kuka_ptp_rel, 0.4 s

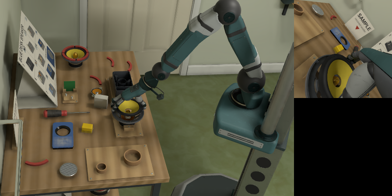R joints -23 23 127 -9 -12, 510 197 88, 8 -11 -99, 84 54 1, 96, tips 15 -21 118, 22 115 120, 4 112 122. Torso joints 613. Base. Camera 38 1463 1278, 23 -74 -64, -92 -38 10

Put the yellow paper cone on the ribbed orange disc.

PTP_REL {A1 0.03, A2 0.83, A3 0.01, A4 -0.85, A5 -0.03}
